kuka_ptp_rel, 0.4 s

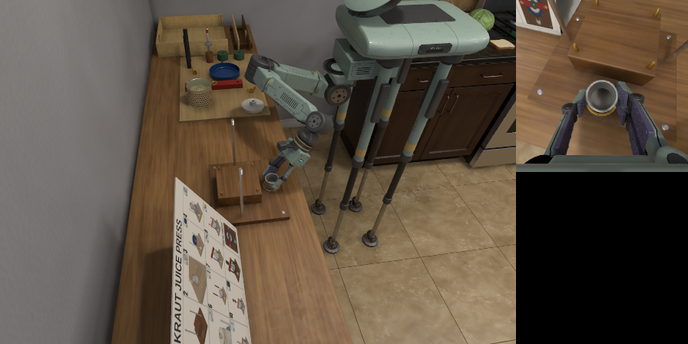R joints -1 111 -84 117 -106 95 103, 563 415 55, 60 16 -78, 27 -96 0, 46. Torso joints 610. Base. Camera 743 1206 907, -11 -69 -71, -99 15 1

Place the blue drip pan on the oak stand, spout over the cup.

PTP_REL {A1 0.07, A2 -0.03, A3 0.01, A4 0.07, A5 -0.12, A6 -0.07, A7 0.08}
GRIP(68.2)
